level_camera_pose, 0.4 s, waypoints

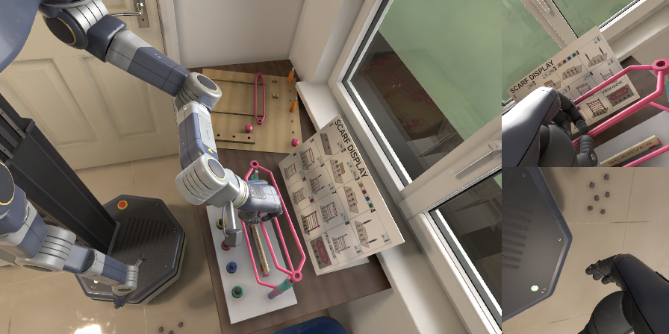R -381 1192 163, -80 58 18, 47 78 -42, 96, tips 15 -12 123, 21 106 124, 4 106 125, -13 107 122, -28 104 102. L 99 629 238, 9 99 -6, -96 7 -29, 0, tips 18 -36 106, 19 -54 108, 6 -45 63, -10 -43 56, -22 -42 51. Base. Camera 1656, 10 85 52, 99 -12 0
R405798291420558518547578458096t500500500i500500500m500500500r500500500l500500500 L525657309509599494404507471000t500500500i500500500m500500500r500500500l500500500 B500500500

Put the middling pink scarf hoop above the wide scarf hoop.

R405798291421558518547578458096 L525659309511599490403509477000t500492497i501508495m500501501r500501501l501501501 B501500500
